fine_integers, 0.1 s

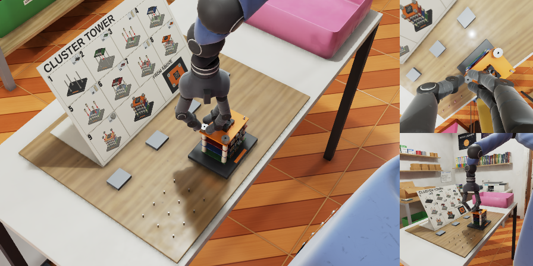R 561 10 140, 1 2 -100, -46 -89 -2, 5, tips 0 -15 177, 15 12 177, -15 14 178. Camera -79 463 1088, 51 -35 -78, -57 -82 0
56108,984,13972,-30347,7375,-40,491,0,-1473,17651,1517,1157,17740,-1517,1380,17839

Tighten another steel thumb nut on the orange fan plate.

56142,931,13856,-28036,13773,-80,323,0,-1297,17581,1517,1471,17942,-1517,1210,17816
